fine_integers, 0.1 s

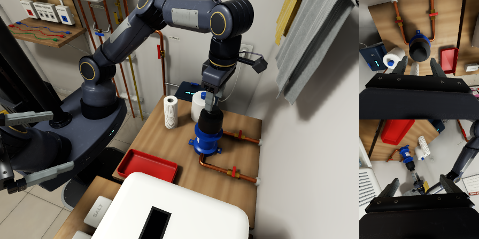R 333 -166 311, 33 84 -43, -82 48 32, 110. L 566 160 249, 0 1 -100, -15 -99 -1, 61. Camera 641 -250 615, -27 60 -75, 90 43 2
33308,-16582,31123,-8776,19685,9574,11000,56634,15971,24876,-31257,2297,-50,6069

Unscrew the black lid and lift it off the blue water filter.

33281,-16586,31133,-8785,19674,9569,11000,56779,15575,24830,-31217,3485,-7,6370
